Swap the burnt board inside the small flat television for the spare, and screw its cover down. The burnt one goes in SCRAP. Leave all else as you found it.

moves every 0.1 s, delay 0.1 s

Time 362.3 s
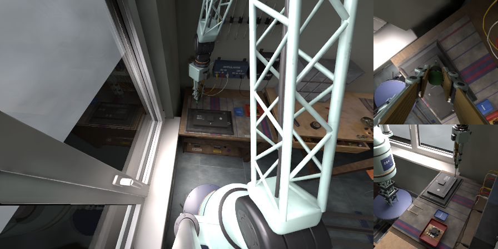C557 R522658415500600500562500578030e534476348

R500500499500459500500
R501500499500458500500
R501500500500458500500
R500499500500458500500
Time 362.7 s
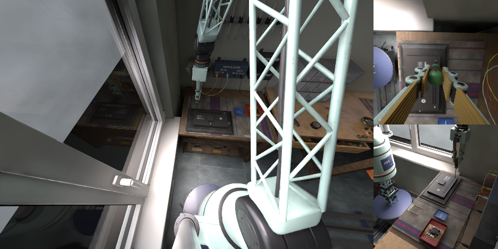C557 R522658414500600500505500600030e534476348

R500500500500459500500
R500500499500459500500
R500500499500459500500
R500499500500458500500
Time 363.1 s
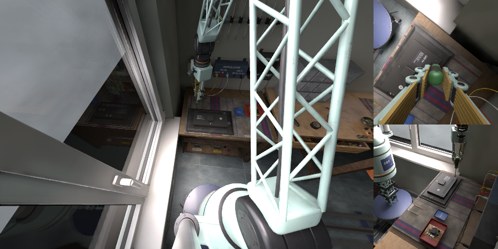C557 R522658414500600500446500584030e534476348

R501499500500458500500
R501500500500459500500
R501501500500459500500
R500502500500459500500
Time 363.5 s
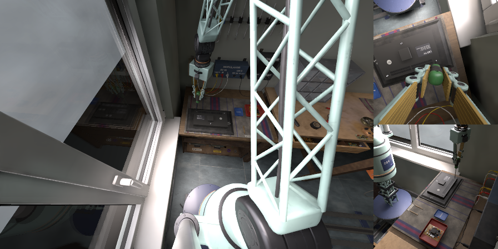C557 R522658414500600500410500544030e534476348

R500503500500469500500
R500505500500489500500
R500504500500510500500
R500503500500528500500
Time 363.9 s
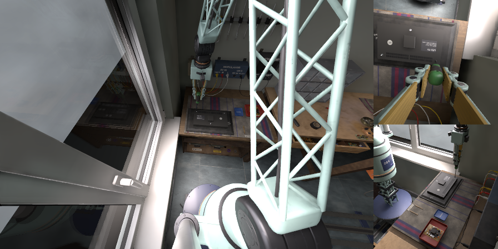C557 R522659414500600500401500517030e534477349

R500502500500538500500
R500502500500541500500
R499502500500542500500
R499502500500542500500
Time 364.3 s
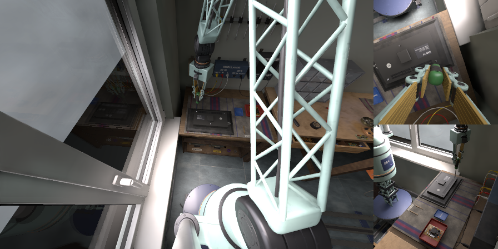C557 R522659414500600500427500568030e534477349

R499503500500542500500
R500503500500542500500
R500502500500542500500
R500502500500542500500
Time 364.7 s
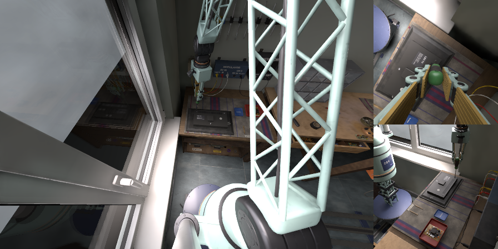C557 R522659415500600500480500598030e534477349

R500502500500542500500
R500502500500542500500
R500502500500542500500
R500502500500542500500
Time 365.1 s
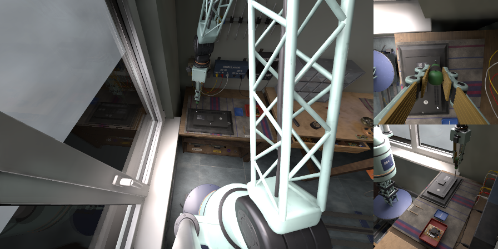C557 R522659415500600500541500591030e534477349

R500502500500542500500
R500502501500542500500
R500503500500542500500
R500503500500542500500
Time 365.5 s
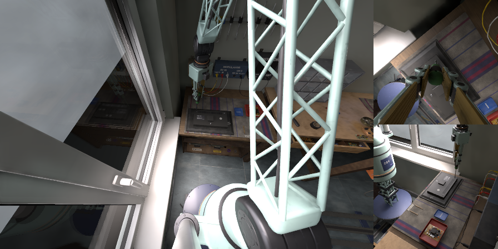C557 R522659415500600500586500551030e534477349

R500502500500542500500
R501502501500542500500
R501503501500542500500
R501503500501542500500
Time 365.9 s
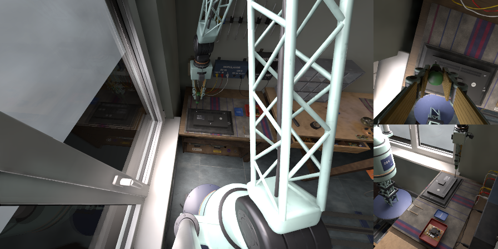C557 R522659415500600500600500491030e534477350

R500503500501542500500
R500502500500542500500
R500502500500542500500
R501502500500542500500
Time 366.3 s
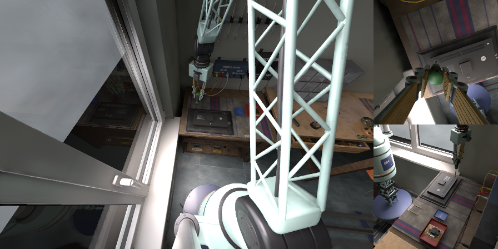C557 R522659415500600500581500441030e534477349

R501502500500542500500
R501503500500542500500
R500502500500542500500
R500502499500541500500
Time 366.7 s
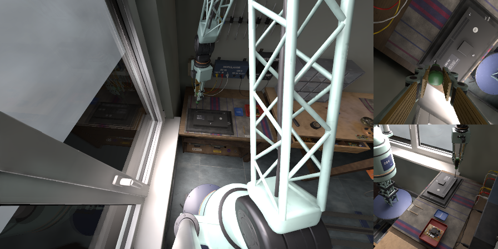C557 R522659415500600500524500403030e534477350

R500503500500542500500
R500503499500539500500
R500503500500525500500
hold
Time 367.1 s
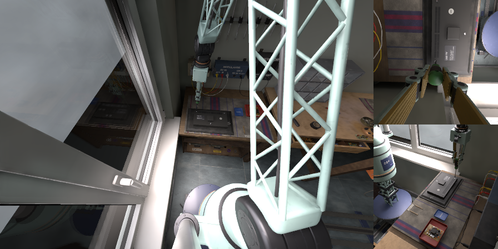C557 R522659415500600500473500404030e534477349

hold
hold
R500499500
R500496500500498500500
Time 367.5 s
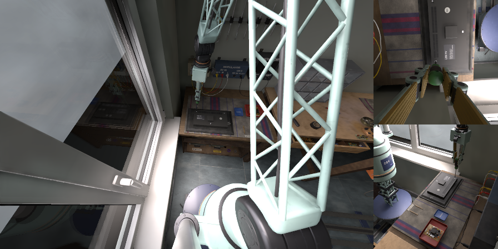C557 R522659415500600500472500404030e534477349

R500495500500483500500
R500497500500467500500
R500499500500460500500
R500500501500459500500
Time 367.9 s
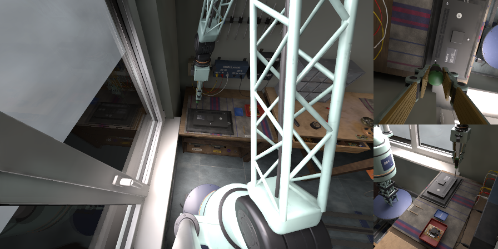C557 R522658415500600500513500401030e535476348

R500500501500459500500
R499500500500459500500
R499500500500459500500
R500499500500459500500
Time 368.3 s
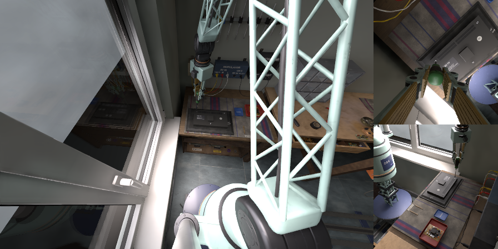C557 R522658415500600500568500427030e534477349

R500500500500458500500
R500500500500459500500
R499500500500459500500
R499500500500458500500
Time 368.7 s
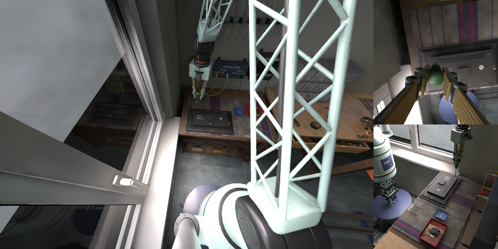C557 R522658415500600500598500480030e534477349

R500499500500458500500
R500500500500458500500
R500500499500459500500
R499500499500459500500
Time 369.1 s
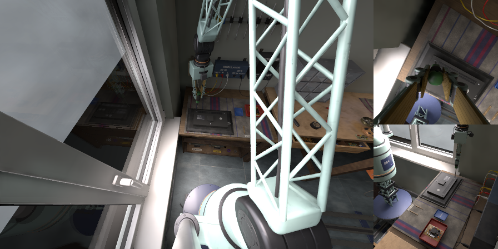C557 R522658415500600500591500541030e534477348

R500499499500459500500
R500500500500459500500
R500500500500458500500
R500500500500458500500
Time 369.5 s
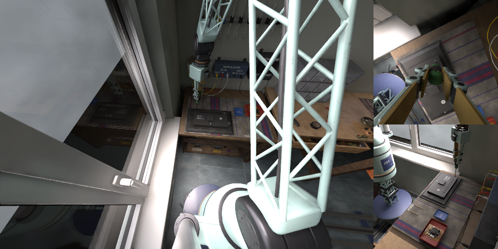C557 R522658415500600500550500587030e534476348

R500500499500459500500
R500500499500459500500
R500499500500458500500
R500499500500458500500
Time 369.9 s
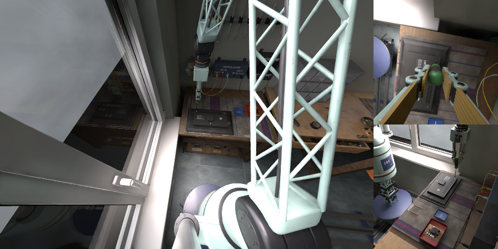C557 R522658414500600500489500599030e534476348

R501500500500459500500
R501500500500459500500
R500500500500459500500
R500500499500459500500
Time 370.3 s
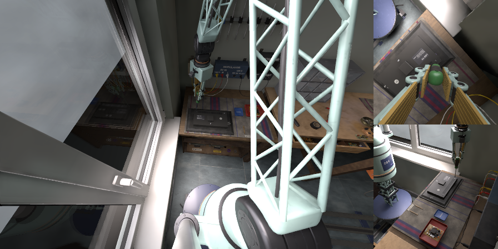C557 R522658414500600500433500574030e534476348

R500500499500459500500
R501500500500459500500
R501501501500458500500
R500503500500469500500
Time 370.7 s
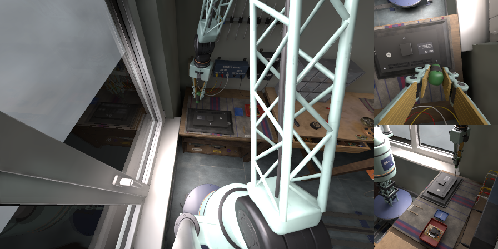C557 R522658414500600500402500521030e534476348

R500505500500489500500
R500505500500510500500
R500503500500528500500
R500502499500539500500
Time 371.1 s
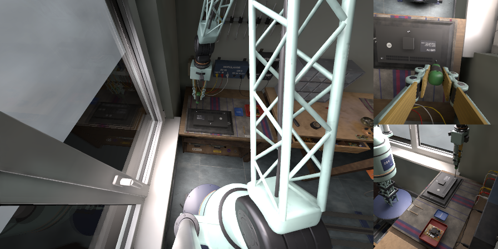C557 R522659414500600500404500529030e534477349

R500502499500542500500
R500502500500542500500
R499502501499542500500
R499502501500542500500
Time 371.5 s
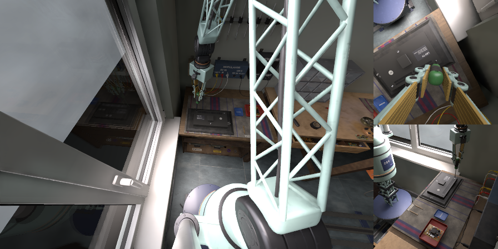C557 R522659414500600500439500579030e534477349

R499502500500542500500
R500502499501542500500
R500502500500542501500
R500502500500542501500
